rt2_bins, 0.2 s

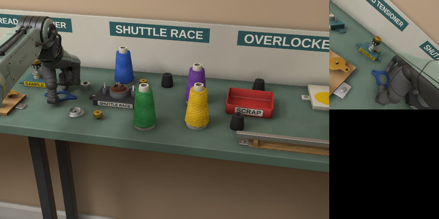R 553 214 2, 0 0 -100, 93 36 0, 29, tips 22 24 131, 22 89 131, 8 54 76, -14 52 68. Camera -157 -557 546, 74 45 -50, 53 -85 1

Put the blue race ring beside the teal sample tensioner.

0 128 128 130 128 128 128 190 128 121 130 127 134 130 128 128 128 128 128 128
